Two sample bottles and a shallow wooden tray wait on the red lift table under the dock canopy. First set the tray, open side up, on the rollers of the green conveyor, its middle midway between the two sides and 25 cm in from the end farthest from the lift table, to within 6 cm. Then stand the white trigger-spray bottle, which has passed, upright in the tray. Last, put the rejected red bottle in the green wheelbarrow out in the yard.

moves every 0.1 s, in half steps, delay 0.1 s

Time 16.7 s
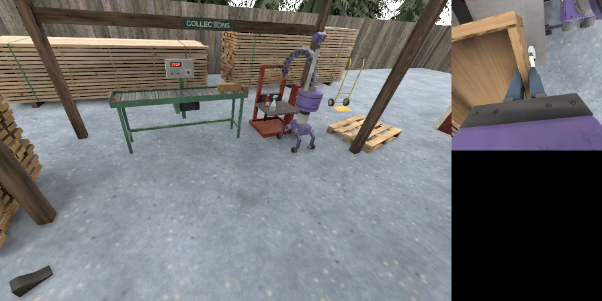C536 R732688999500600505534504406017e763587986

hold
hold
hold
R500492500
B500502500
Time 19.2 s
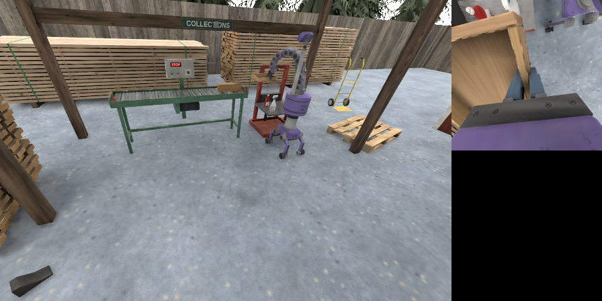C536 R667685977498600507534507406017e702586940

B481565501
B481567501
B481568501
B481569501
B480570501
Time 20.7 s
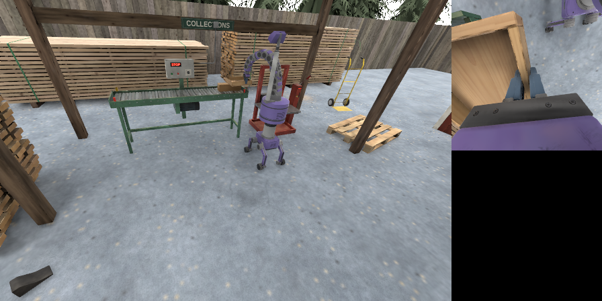C536 R569685905498600507535507407017e605586869

B481568500
B481568501
B481567501
B482565501
B482563501
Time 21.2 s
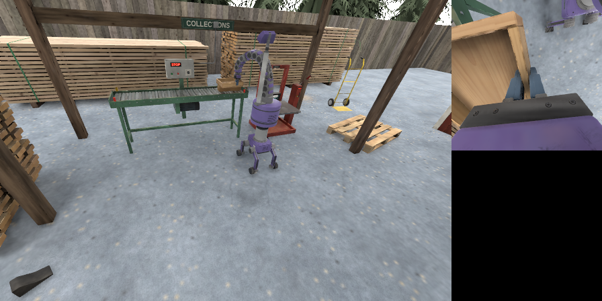C536 R537685882498600507535507407017e574586846

B483560500
B483559500
B484556501
B485554501
B486551501
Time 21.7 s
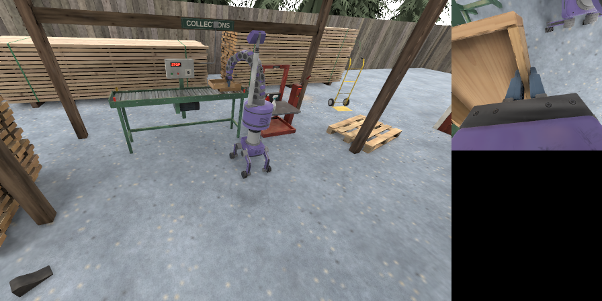C536 R510685862498600507535507407017e546586825

B486548500
B487546500
B488543500
B489540501
B490536501
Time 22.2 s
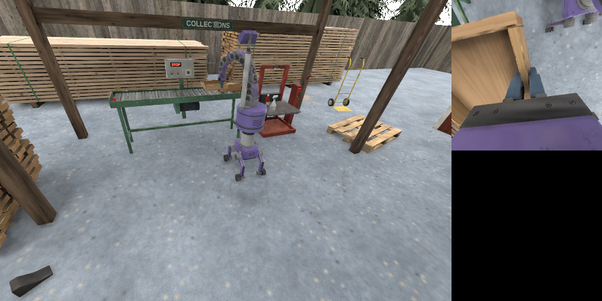C536 R489685846498600507536507407017e524586809

B491533500
B491530500
B492526500
B494523500
B495520500
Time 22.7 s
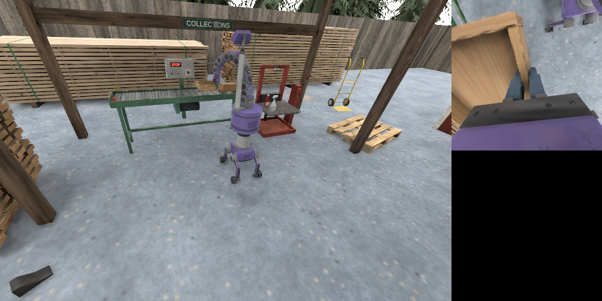C536 R475685835498600507536507407017e510586798

B496516501
B496511501
B497508500
hold
B500502500
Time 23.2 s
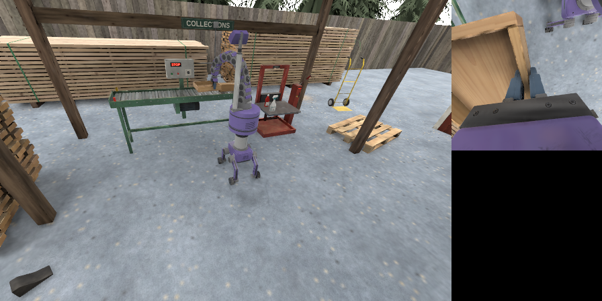C536 R469685831498600507536507407017e503586793

R502494501504500505500 B501504500
R501492498 B503508500
B504513500
B505518500
B506522500
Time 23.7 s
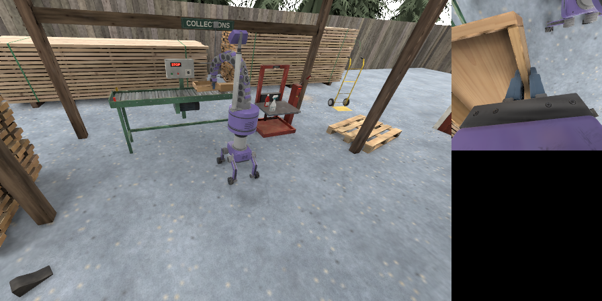C536 R465685831498600506536506407017e499586793

R496494499 B507526500
B508529500
B509533500
B510537501
B511541501
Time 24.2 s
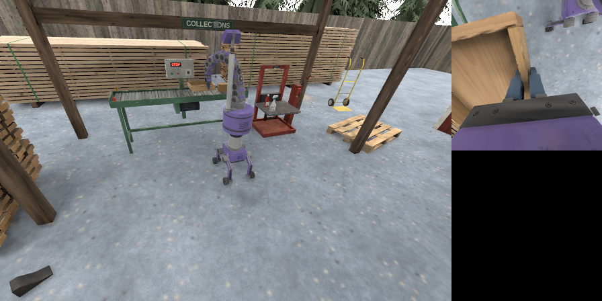C536 R449685829498600506536507407017e484586791

B513545500
B514548500
B515552500
B515554500
B515557501
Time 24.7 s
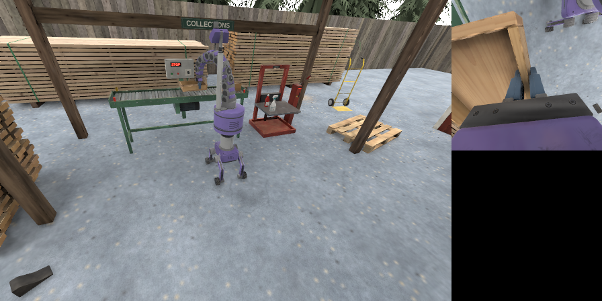C536 R424685827498600506536507407017e457586789

B516560501
B517562500
B518565500
B518566501
B519568501
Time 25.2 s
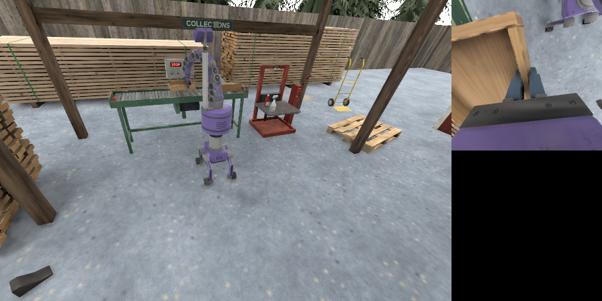C536 R386685823498600506536506407017e423586785

B520569500
B520570500
B519571501
B520572501
B520572500
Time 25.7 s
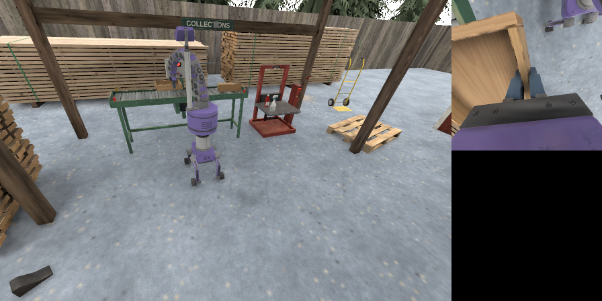C536 R346685818498600506536507407017e384586781

B520572500
B520571501
B519570501
B519570500
B519569500
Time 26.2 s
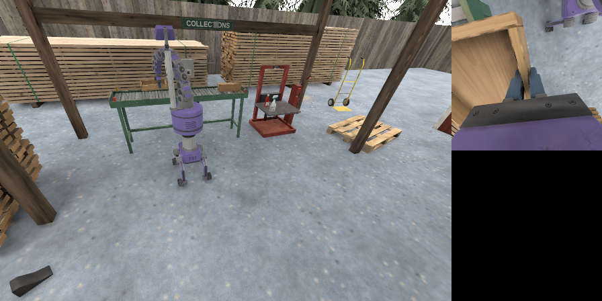C536 R305685814498600506537506407017e343586776

B519568501
B518566501
B518565500
B517562500
B517559500
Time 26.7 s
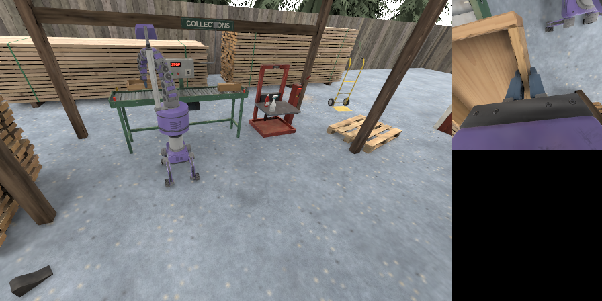C536 R267685810498600506537507407017e305586772

B516556501
B515554501
B514552500
B513549500
B512544500
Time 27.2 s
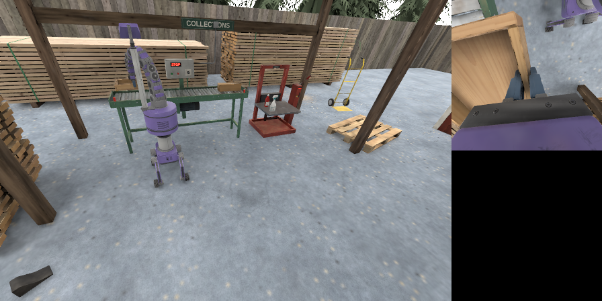C536 R236685806498600506537507407017e273586769

B512540500
B511537500
B509533501
B508529501
B507525500
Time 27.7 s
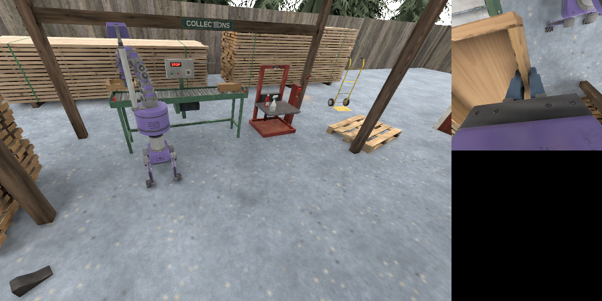C536 R214685804498600506537506407017e251586767

B506521500
B504516500
B503512500
B502507500
hold
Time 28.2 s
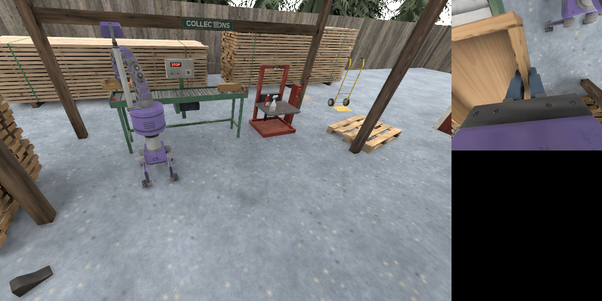C536 R205685803498600506537507407017e240586766

hold
hold
hold
hold
R501504516
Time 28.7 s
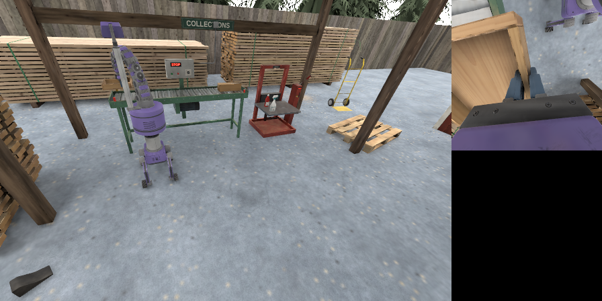C536 R205685803498600506537506407017e239586766

R499518537
R497532559
R496540570
R498546577
R497548582505502506500
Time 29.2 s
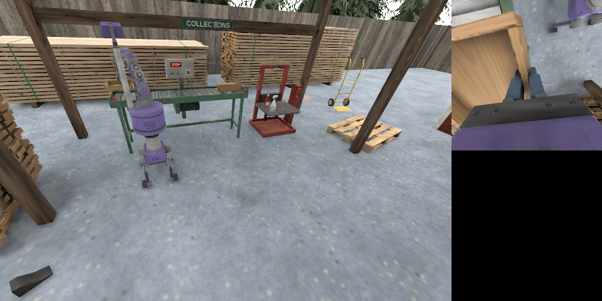C536 R204695817498600506537506407017e236592777

R497548582
R498554577506502505500
R497566566
R499572550
R503572522
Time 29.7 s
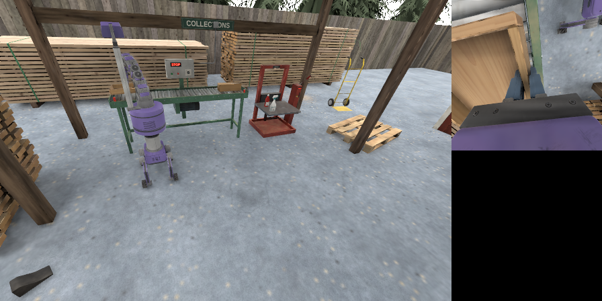C536 R202713837498600506536506407017e232608797

R502566507
R502554497
R502540497
R502528497
R501524498
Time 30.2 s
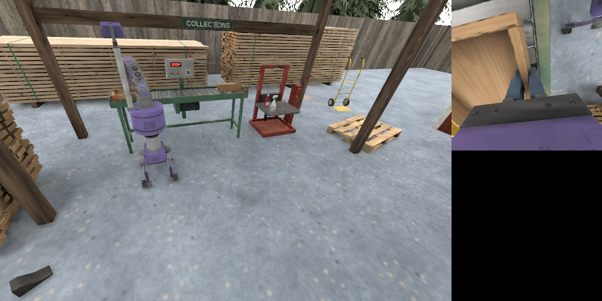C536 R202729839497600507536507407017e228621804

R501512498
hold
hold
R503512500498500496527
hold
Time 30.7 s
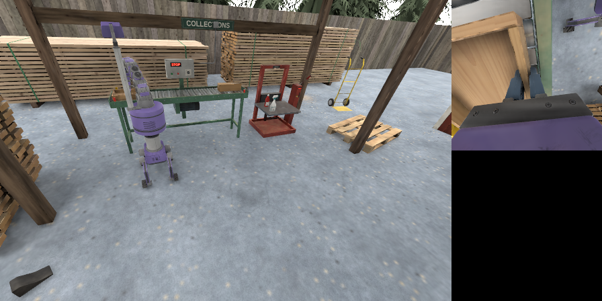C536 R202731839496600507536508407018e229623805

hold
R504496495
hold
hold
R503484500498500499500
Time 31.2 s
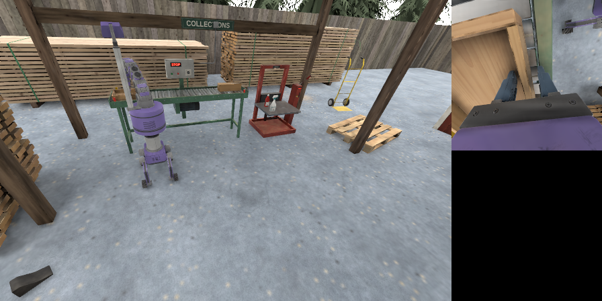C536 R202733839498600506536507407044e227624805

R503462500
R506434499498500499500
R512410497496500499500
R535408497496500499505
R567426499496500499500
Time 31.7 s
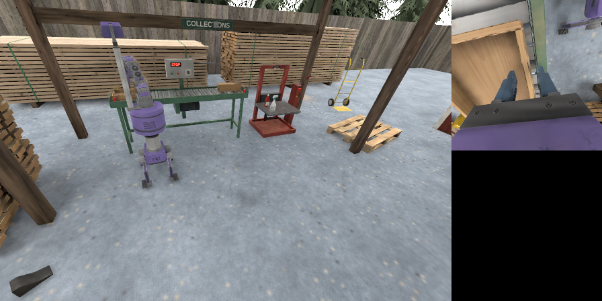C536 R204717839498600504536505407044e231616803

R592450499497500498508
R604466500498500499500
R610476499498500499505
R612480499
R612480499498500499505
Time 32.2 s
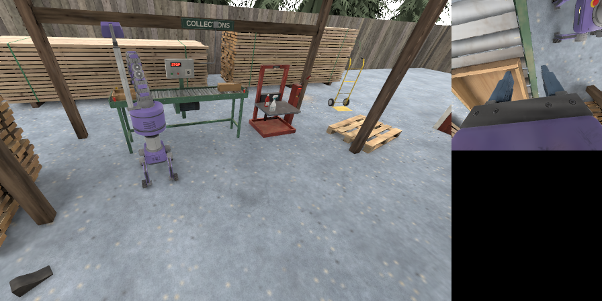C536 R229707839499600503536503407058e250603802

R611480498
R611480498498500499505
R611478500
R611480500498500499505e576484496
R612480499
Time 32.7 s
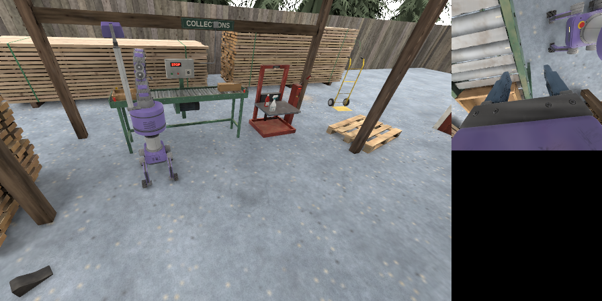C536 R259703839499600502536502407073e273597801

R611480498498500499504
R610480499
R611482500500498497505
R611482500
R610480499498500499505
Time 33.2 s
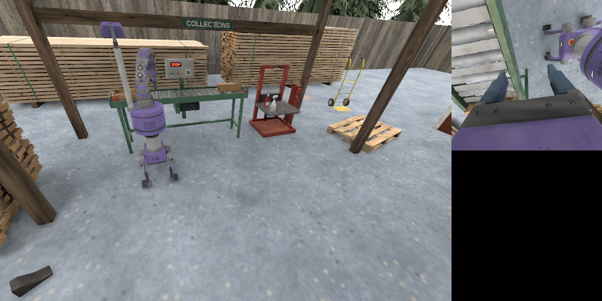C536 R289698839500600501537501407082e296593799

R611478498
R608480498501500498505
R602482499
R588484498498500499500
R565488498
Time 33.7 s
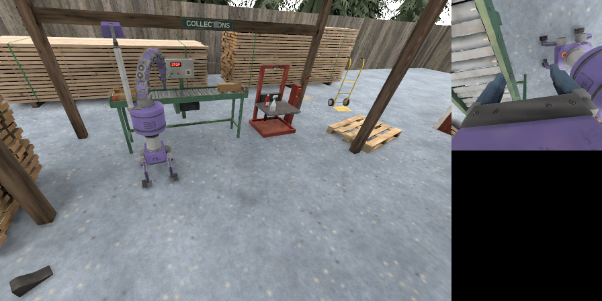C536 R315694840500600501537501407092e318592795

R538490500
R517494498
hold
hold
hold
hold
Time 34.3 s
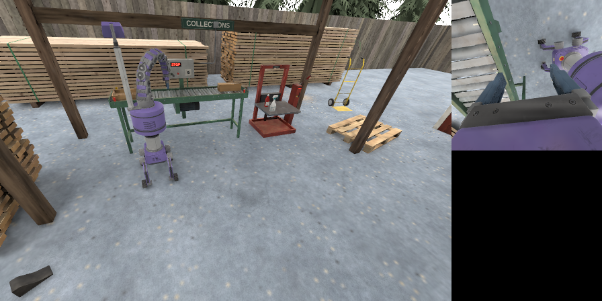C536 R324693840500600500537500407092e324593794

R497496498
R495496496
R495496496
hold
hold
R475502496
